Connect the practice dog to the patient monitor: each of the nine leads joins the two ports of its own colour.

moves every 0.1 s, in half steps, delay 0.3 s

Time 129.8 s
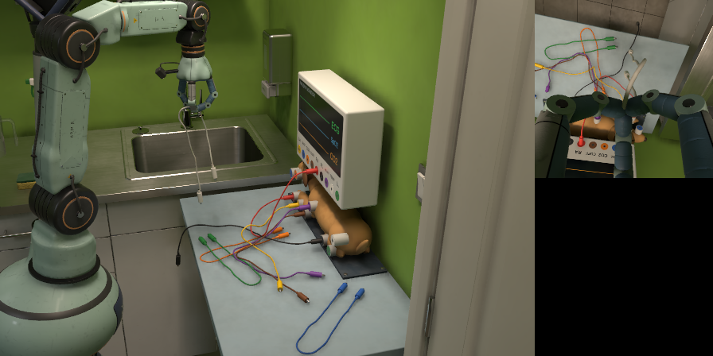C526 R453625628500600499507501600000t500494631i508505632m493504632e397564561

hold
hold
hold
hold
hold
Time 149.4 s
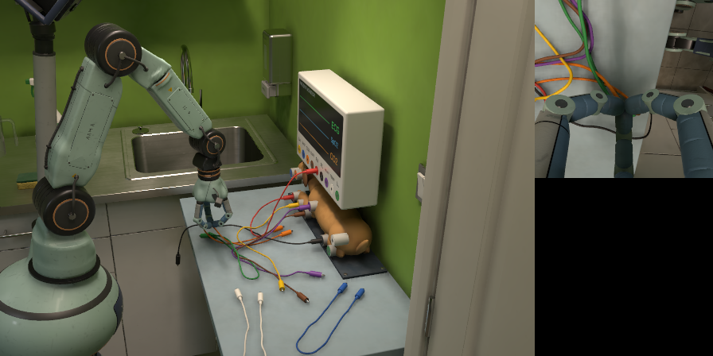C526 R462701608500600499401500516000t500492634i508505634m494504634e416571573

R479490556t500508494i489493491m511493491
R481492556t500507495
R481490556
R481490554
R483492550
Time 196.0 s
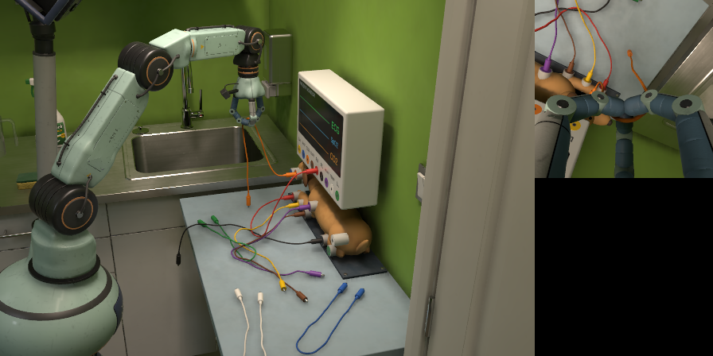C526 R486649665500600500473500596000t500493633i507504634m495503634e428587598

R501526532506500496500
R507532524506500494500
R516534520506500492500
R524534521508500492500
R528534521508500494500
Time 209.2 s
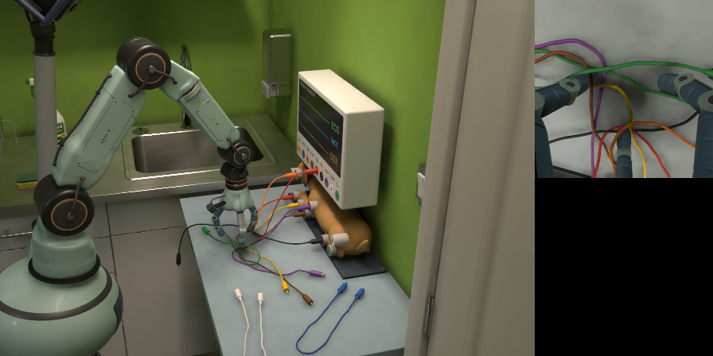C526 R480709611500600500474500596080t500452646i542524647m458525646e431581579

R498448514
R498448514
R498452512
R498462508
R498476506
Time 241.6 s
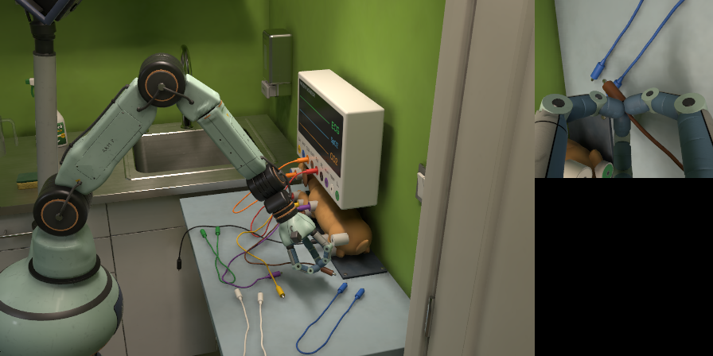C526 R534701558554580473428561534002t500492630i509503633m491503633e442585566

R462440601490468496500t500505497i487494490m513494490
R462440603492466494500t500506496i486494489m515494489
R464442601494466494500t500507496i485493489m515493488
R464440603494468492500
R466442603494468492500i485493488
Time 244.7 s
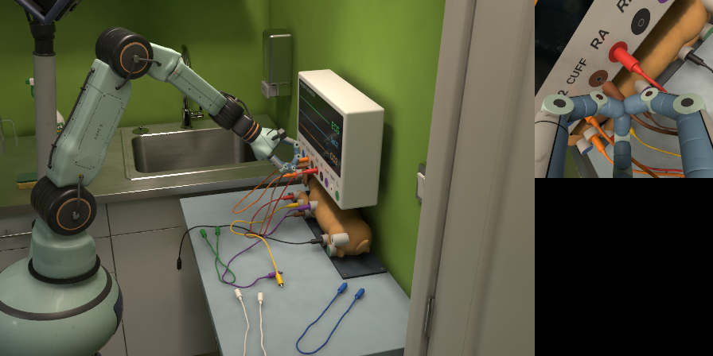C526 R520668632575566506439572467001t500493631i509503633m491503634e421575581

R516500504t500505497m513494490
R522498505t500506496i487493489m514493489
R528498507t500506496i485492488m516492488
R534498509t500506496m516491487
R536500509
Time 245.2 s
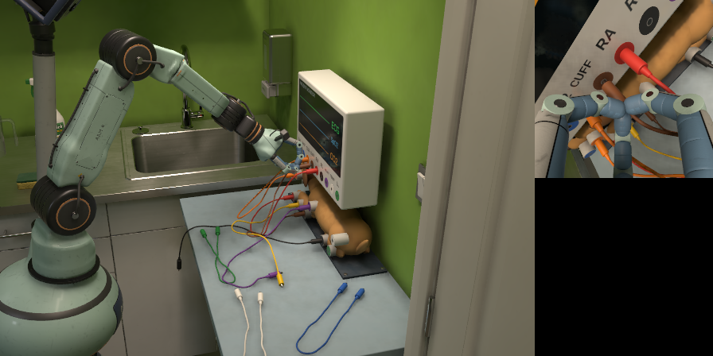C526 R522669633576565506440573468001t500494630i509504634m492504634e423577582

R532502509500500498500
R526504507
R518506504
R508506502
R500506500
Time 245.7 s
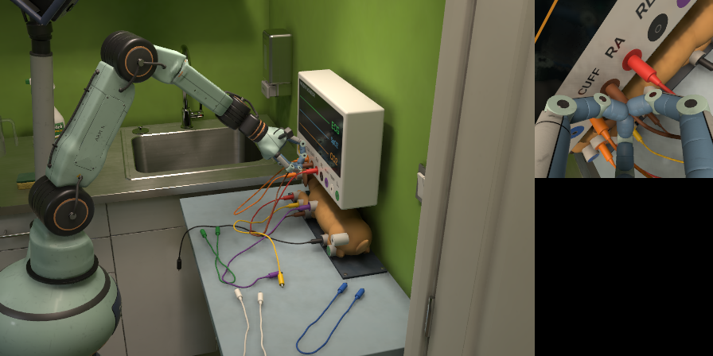C526 R524668634576565506440573468001t500496629i509507633m491507633e424578583

hold
R504504500
hold
hold
hold
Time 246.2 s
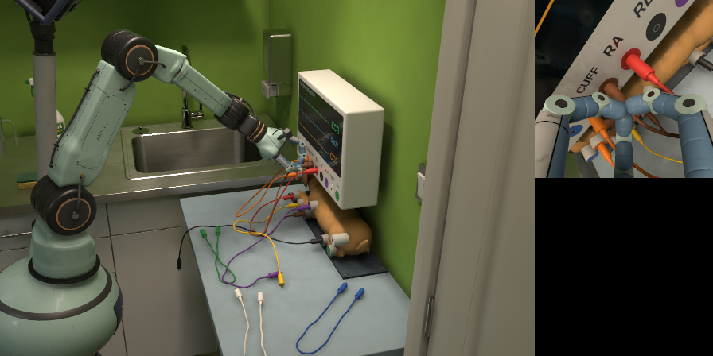C526 R524668634576565506440573468001t500495630i509505633m492505633e423577582

hold
R502502502t500504497i486493489m514492489
Rt500497500i495498494m505498494
R498502500t500488503i505504498m494504498
R496502500t500486503i509506499m491506499
R492500498t500488503i510507501m490507501
R488496496t500494501i506504501m490506501
R480486494m493505501
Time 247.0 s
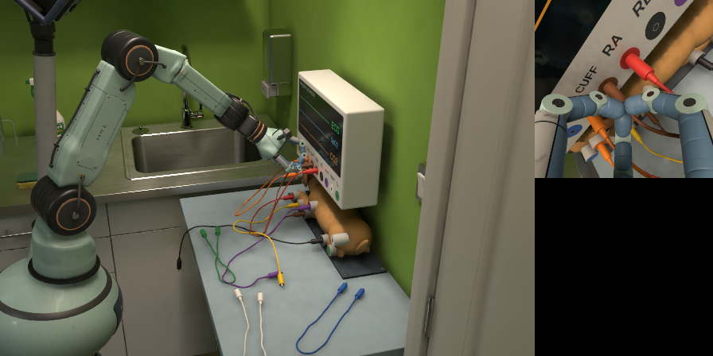C526 R524669634576565506440573468004t500490630i510504632m491504632e423577582

R472474491m495503501
R464466481502506504500t500501500
R465462469504514508500t500496500i503502500m498501500
R477478449510526514500m499500500
R490500434514538520500
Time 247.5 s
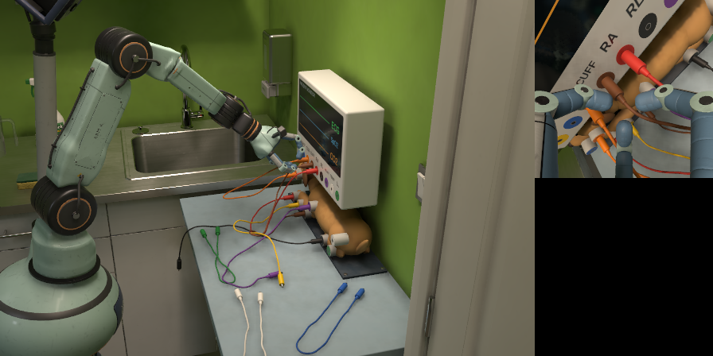C526 R519666632576565506440573468028t500479633i518511632m479513632e419574580

R496522424517548526500m501499500
R498538420519552530500i501500500
R500554414519554530500
R500560414519554530500
R500562416519554530500
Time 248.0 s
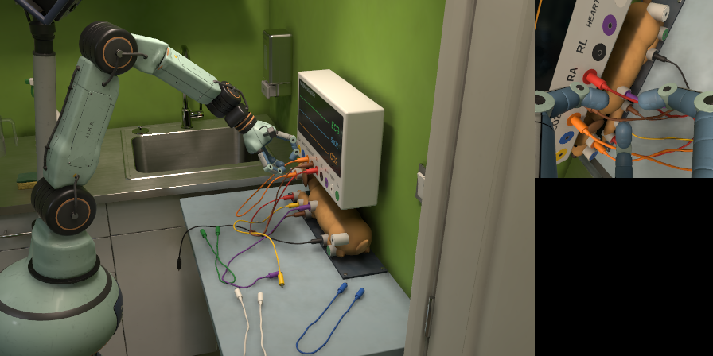C526 R514663617565575494424565494034t500475633i521513632m478513633e414571574

R500562414519554530500
R500562414517552530500
R502564412517554530500
R502564414519554528500
R500564414519554528500
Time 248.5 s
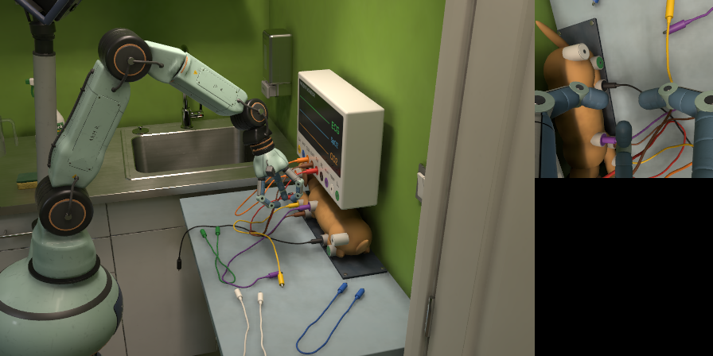C526 R513680594534593484419538545034t500475633i522512633m479512633e424575572

R500558418517550526500
R500554424517546524500
R501542442514534520500
R501526462508522512500
R498514482504512506500
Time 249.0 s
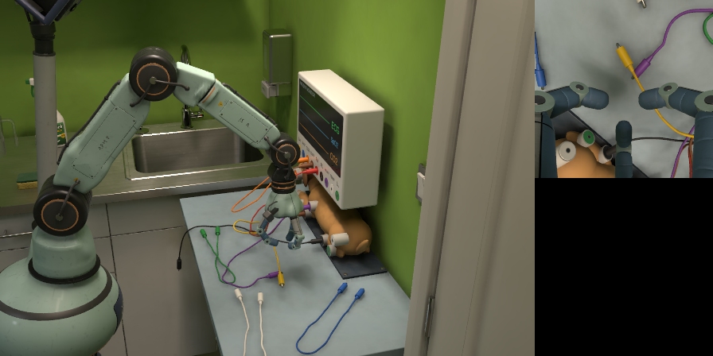C526 R512697570501600493447507584034t500475633i522512633m479512633e441584564

hold
hold
hold
hold
hold
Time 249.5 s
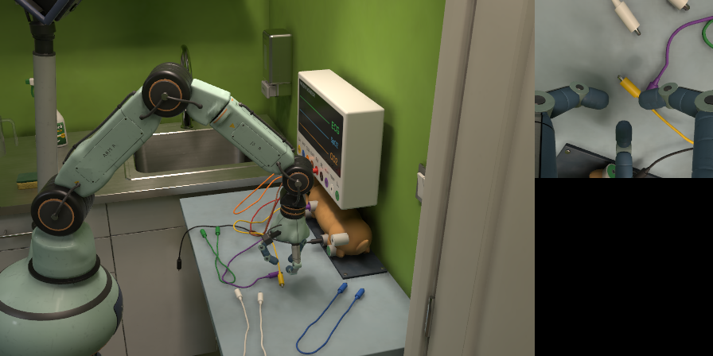C526 R512704561489599502464495593034t500475633i522512633m479512633e448590559

hold
hold
R496508504500492500500
R492518508500482500500
R490532512500474500500
R488542516500472500500
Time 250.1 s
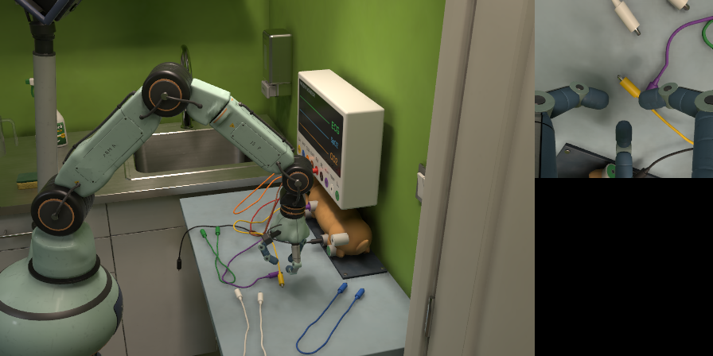C526 R512704561489599501463495593034t500475633i522512633m479512633e448590559

R490546512500480500500
R494546506500488500500
R498538502
R500528500t500505500i496498500m504498500
R500516500
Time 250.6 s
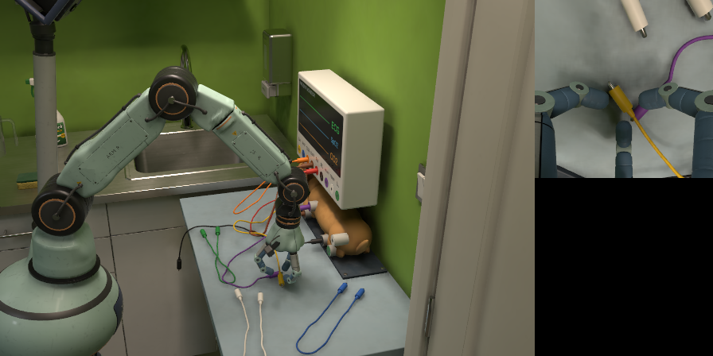C526 R509714564489599499445495583034t500475633i522512633m479512633e450593561

R500508500t500505500i496498500m504497500
Rt500503500i496497500m504498500
Rt500503500i496497500m504498500
R502504500t500503500i496498500m504498500
Rt500503501i495498500m503498501
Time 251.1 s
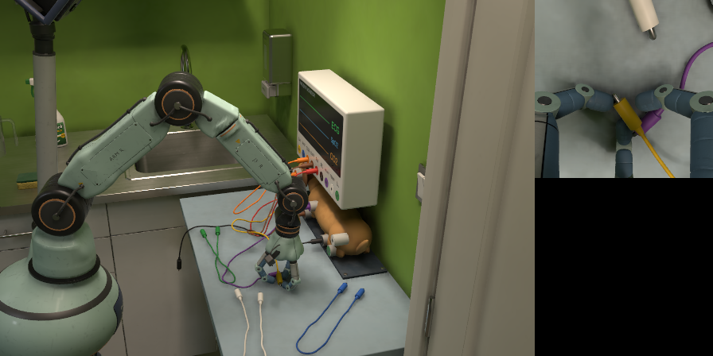C526 R509719564489599499443495582024t500480632i518510633m483510632e453596561

Rt500498501i499500500m503498501
R500500500t500499500i497498498m501499499
R500496500t500501498i495497496m503498497
R502490500
R502484500t500503499m504498498
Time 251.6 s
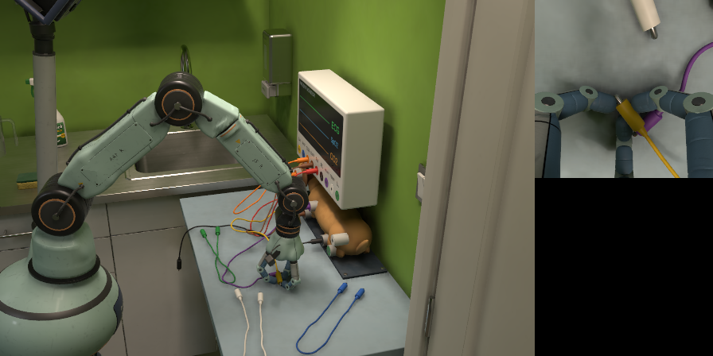C526 R509719564489599499443495582017t500482632i515509634m487508632e453596561

R500480500m503499499
R500482500
R500488500
hold
hold
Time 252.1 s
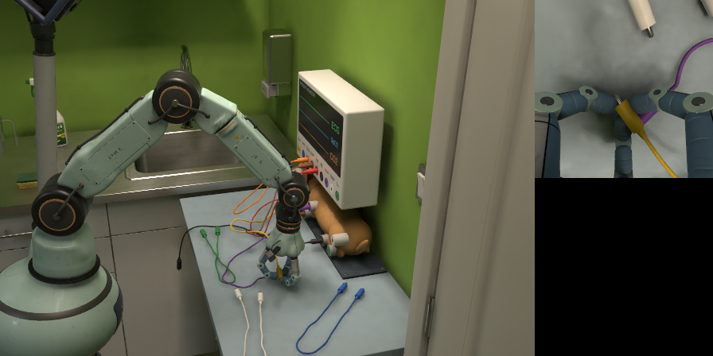C526 R509716564489599499444495582015t500483632i514508632m488506631e452594561

hold
R506500494500496500500t500504498i493496496m505498497
R512500488500492500500m506498497
R523500479500486500500
R531500471500482500500t500504498
R535502467500480500500i493495496
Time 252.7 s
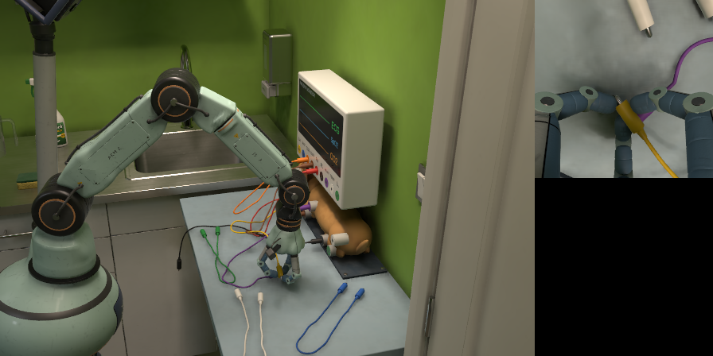C526 R510715564489599499443495582014t500483632i513508632m488506631e452594561

R531506469500482500500
R523512479500486498500m505499498
R514514486500492498500t500503498i495496497m504499498
R506514494500496500500t500501499i498499499m501500499
R502510498t500499500i501501500m499500500
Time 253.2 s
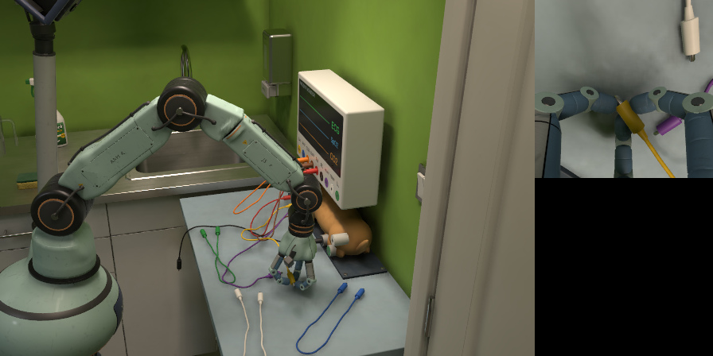C526 R518715556489599497431494572013t500484632i513508632m489506631e456598558

Rt500497500i503502500m497502500
Rt500495500i504502500m496503500
R500492502t500491500i508504499m491506500
R500482502t500494501i506503500m493505501
R500472500
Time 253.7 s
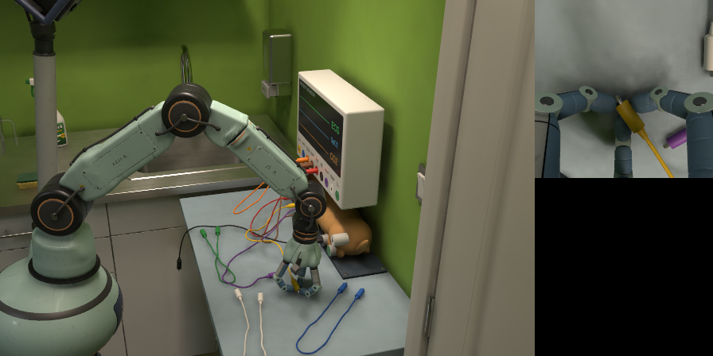C526 R520718555490599497428495569017t500482632i515509633m487507631e458601557

R500466500
R500470500
R500478500
hold
hold
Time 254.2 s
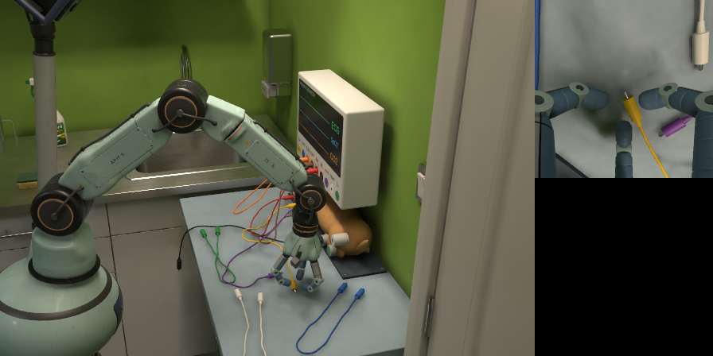C526 R519713555490599497428495569034t500475633i522513632m479512632e455598557

hold
R498496504496504500500t500503499i497498499m503498499
R496492508490508500500t500512494i486492491m514492491
R494490518482516498500t500504498i496498498m504498498
R491490526476524495500t500511495i486492492m513492492
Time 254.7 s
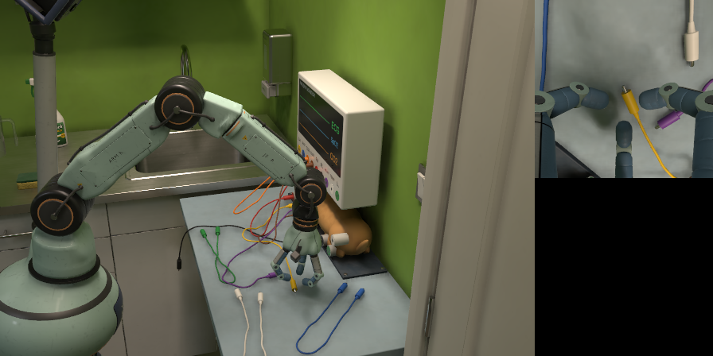C526 R520710555490599497428495569034t500475633i522513632m479512632e454597557

R491492530470528493500t500495503i504502504m496502504
R489496532466530491500t500504499i494496498m506497498
R489498534464530487500t500495504i508504506m492505506
R489498534464528481500
R489498534467526475500
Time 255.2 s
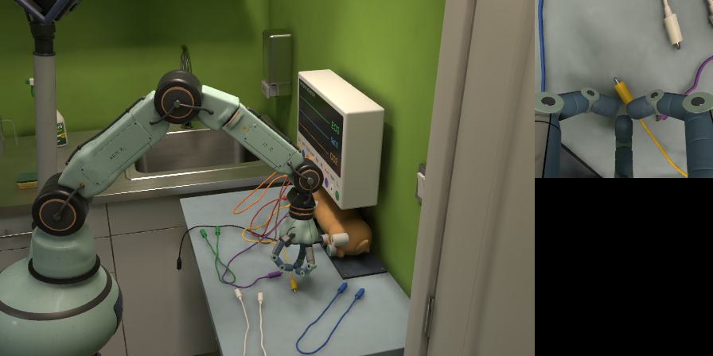C526 R518707559491598481441510580009t500485629i510506627m490506627e452595564

R487498532469526473500t500498501
R487498532473524471500
R489498530477518469500
R493498522483512476500
R496500514490508484500
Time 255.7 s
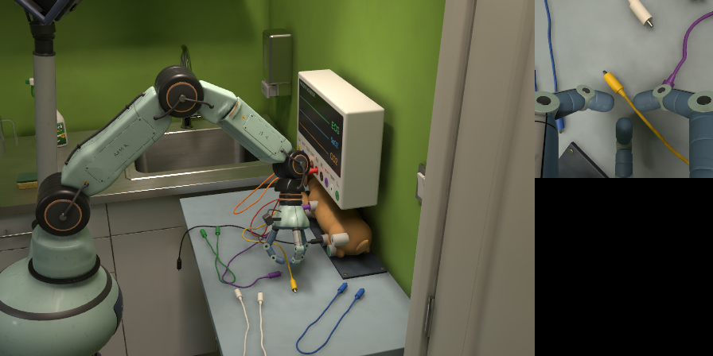C526 R515707568500588452468545583024t500480633i518510633m483510632e451596576

R498502506496504492500
hold
R500500500
hold
R500500498
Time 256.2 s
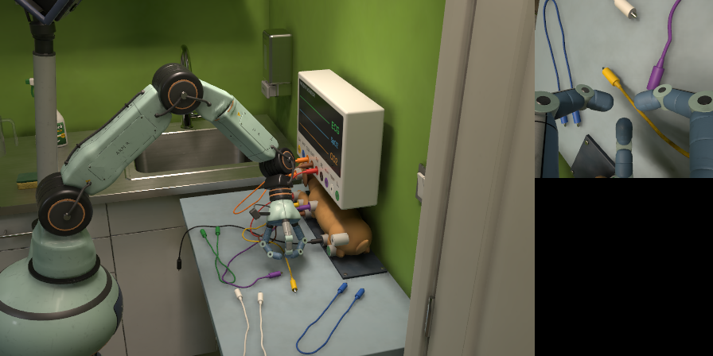C526 R513706572510580440487560579025t500480633i518510633m482510632e449597582

R504502490500502500500
R508506480500506500500
R515512466500510500500
R519518456500512500500
R515528460500510500500
R511536470500508500500
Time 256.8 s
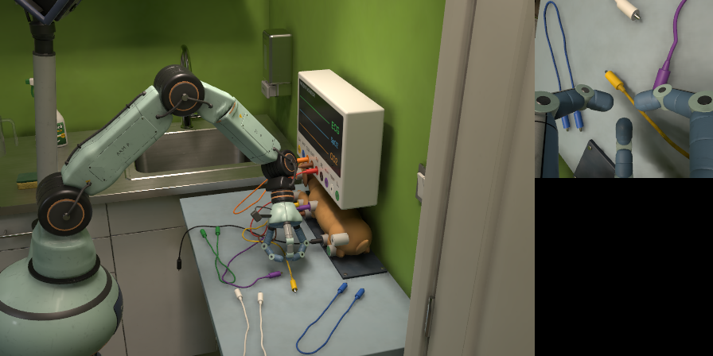C526 R514707569508580440489560579025t500480633i518510633m482510632e450597581

R506536484
R502534494t500506500i495498500m504497500
R500526498
R500516500t500505500i495498500m504497500
Rt500504500i495500501m504498500
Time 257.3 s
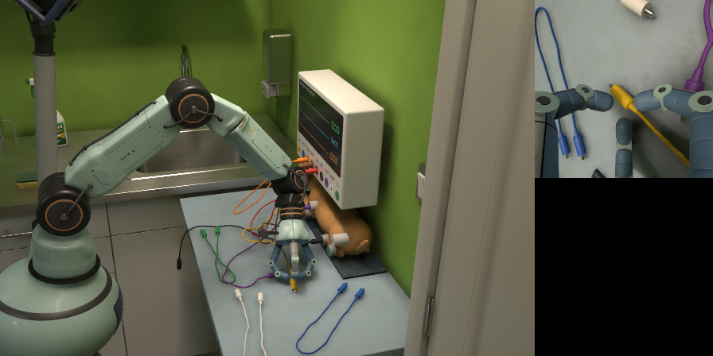C526 R517716561504580440495560580025t500480633i518510633m482510632e456604578

R500508502t500499500i495501501m504498500
Ri499503500m505499500
R500508500t500500499i497502499m501501500
Rt500504498i495501497m503500498
Rt500505498i494501498m503500498
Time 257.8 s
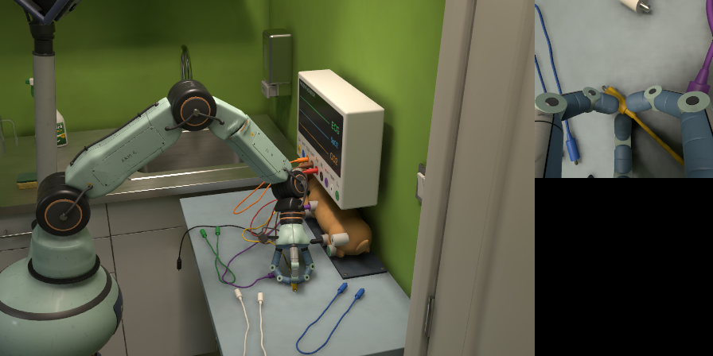C526 R517718561504580440495560580011t500485633i512504633m488506633e457605579

R500504502i495501498
R500500502t500502500m503499498
R500492500i497500498
R500480500
R500468500t500501500i497498498m504498497
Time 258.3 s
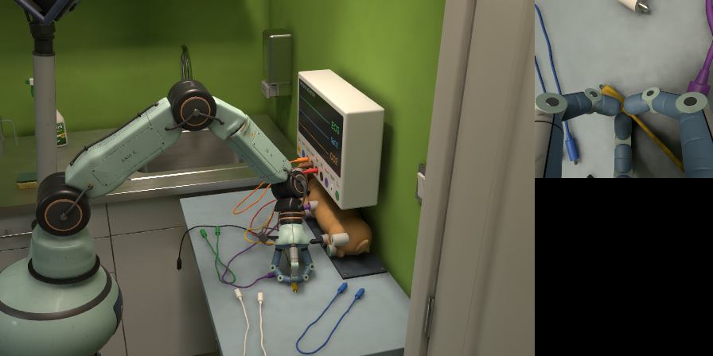C526 R517718562504580440495560580007t500488631i510503632m489505632e457605579

R500462500i496499499m503499499
R500468500
R500480500t500501500
R500490500m504499498
Rt500501500
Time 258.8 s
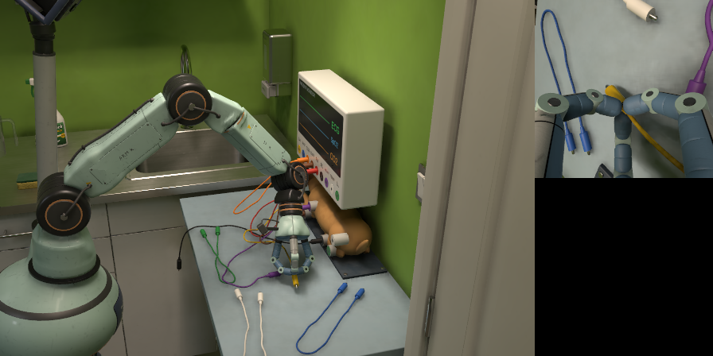C526 R517711561504580440495560580005t500489631i509503632m490505631e455602578

Ri496499498
Rt500501500
R500498502t500502499i494499496m505498497
R500486504t500504497i491496493m509496494
R500472508500496500500t500506496i488495491m512494492
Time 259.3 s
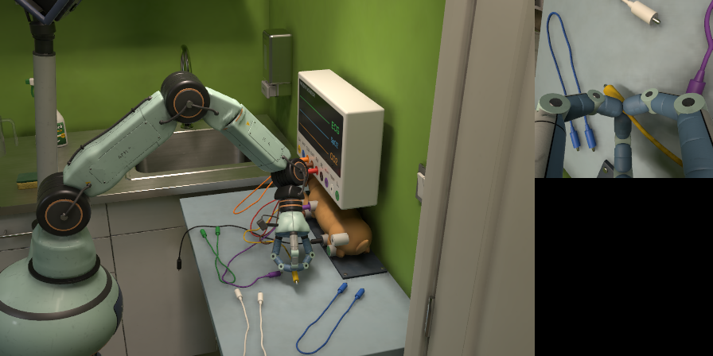C526 R517709561504580440495560580004t500490631i509503632m490504632e453600578

R495454526500484500500t500506497
R491440548502470500500i487495491
R484432572502458498500m513495491
R482430590502450496500t500506496i486494489m514494489
R482430596504446496500
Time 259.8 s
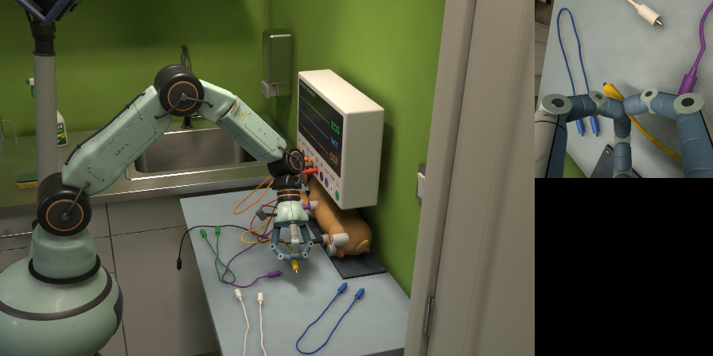C526 R517701566509580440488560579002t500492630i509503632m491504632e450596578

R482430596504444494500t500507496
R480432598502444492500
R480436600502444492500
R482440602502444492500
R482444604500442492500
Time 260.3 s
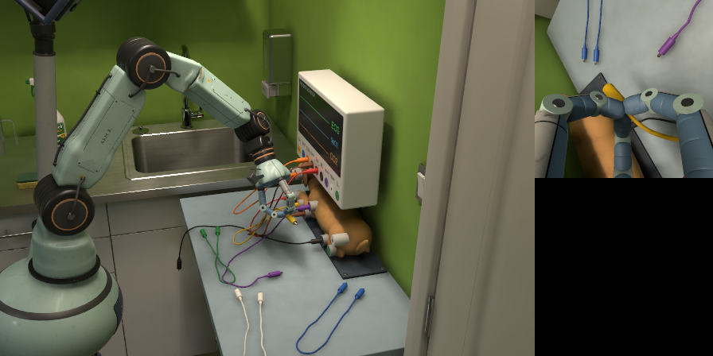C526 R513681591540580455454560566001t500493630i509503633m491504632e431581580

R480452604498442492500
R479460608498442492500
R481474612496442492500
R481486614492442492500
R481496616490444492500
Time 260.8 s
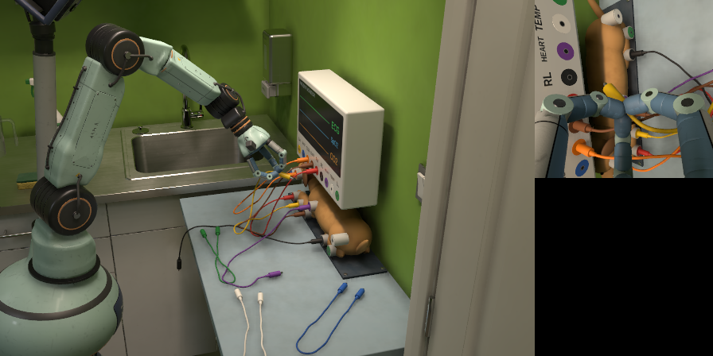C526 R508666621563576483432565533001t500493630i509503633m491504632e416573578

R485506610490448492500
R496514594492456494500
R508520572494468496500
R527524545498482498500
R537524523
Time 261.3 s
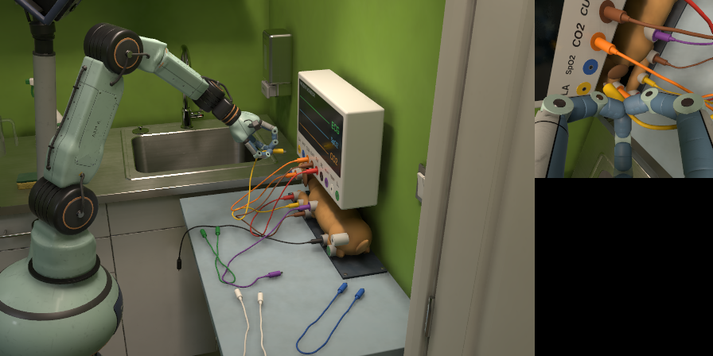C526 R503664652570570512430571491001t500493630i509503633m491504632e414573583

R534520511500498500500
R524512505i485493488m514493489
R512504502
hold
hold
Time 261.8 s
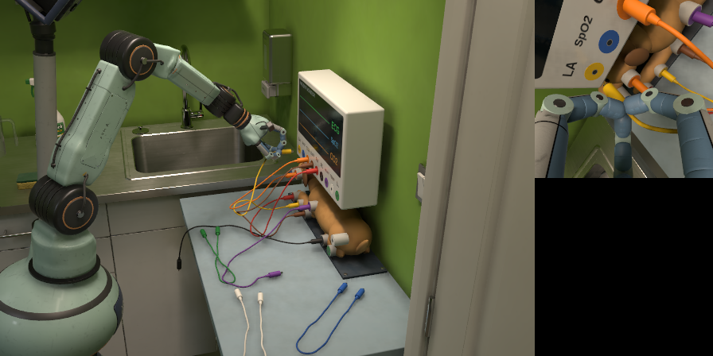C526 R510669661569570518433572481001t500493630i509503633m491504632e420579590

hold
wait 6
R504498496502502494500
R506494496504502488500
R508494500504502488500
R510498504502502492500
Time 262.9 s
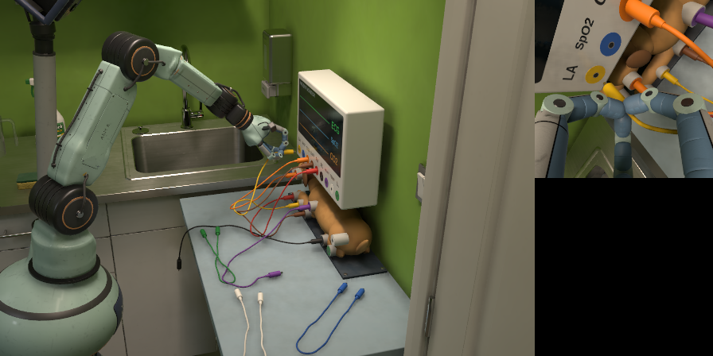C526 R510670661569570519433572481001t500493630i509503633m491504633e421580591

R510504506
R510506506500500498500
R510502504
R514498504
R520498504
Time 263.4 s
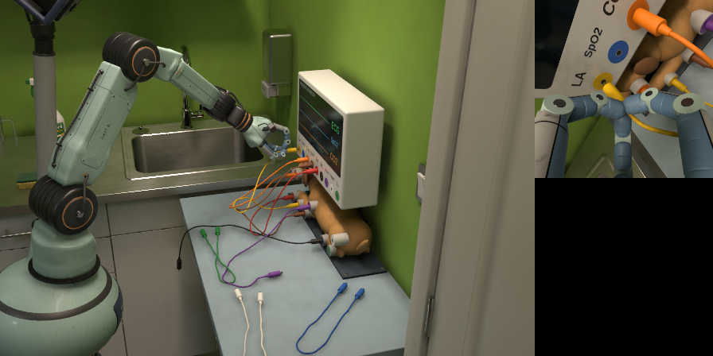C526 R513669662575564519438577484001t500493630i509503633m491504633e422580592

R526500507
R530500507
R532502507
R534502509
R532504509
